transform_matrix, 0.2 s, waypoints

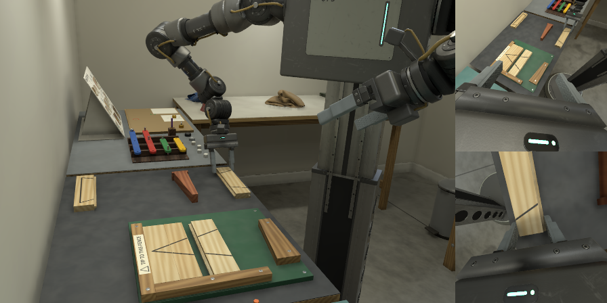R 54 -384 878, 26 27 -93, 71 -70 0, 52. L 479 80 1205, -18 -80 -58, -90 37 -22, 110. Base. Camera 1166 205 1361, -84 -43 -32, -47 88 4
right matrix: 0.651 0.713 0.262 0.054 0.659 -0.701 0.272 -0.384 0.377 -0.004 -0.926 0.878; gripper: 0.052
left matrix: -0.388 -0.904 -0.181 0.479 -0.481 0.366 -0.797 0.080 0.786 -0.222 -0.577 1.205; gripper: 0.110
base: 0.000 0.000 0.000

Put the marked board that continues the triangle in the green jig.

right matrix: 0.651 0.713 0.262 0.054 0.659 -0.701 0.271 -0.384 0.377 -0.004 -0.926 0.880; gripper: 0.042
